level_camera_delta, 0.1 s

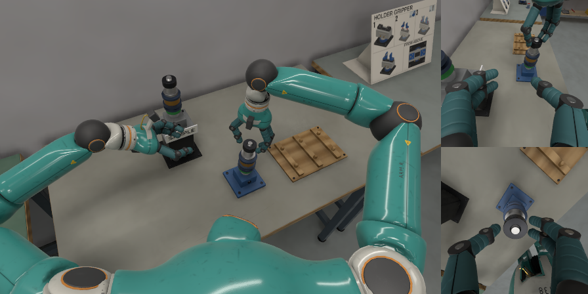R 101 624 514, 0 100 -1, 91 0 -41, 45, tips 0 -32 145, 12 31 147, -12 30 146. L -89 592 490, 75 53 40, 47 0 -88, 54, tips 0 36 146, 12 -34 146, -12 -35 147. Base. Camera 824, 2 78 62, 100 -3 0

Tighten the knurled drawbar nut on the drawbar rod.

R500500500501448500499t500500500i500500500m500500500 L500500500500500500501t500500500i500500500m500499500
